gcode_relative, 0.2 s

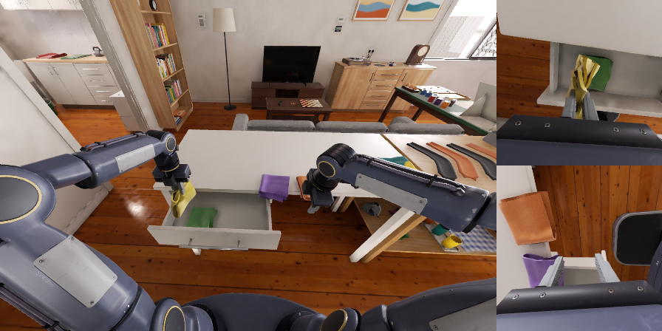R 414 -190 954, 20 0 -98, -98 0 -20, 56. L 455 291 929, -1 1 -100, 5 -100 -1, 10. Base. Camera 56 5 1427, 75 4 -66, 5 -100 0

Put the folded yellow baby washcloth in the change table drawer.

T2 G91 G1 X0.3 Y0.5 Z-15.7 A0.4 B-0.3 C1.7 S5.4
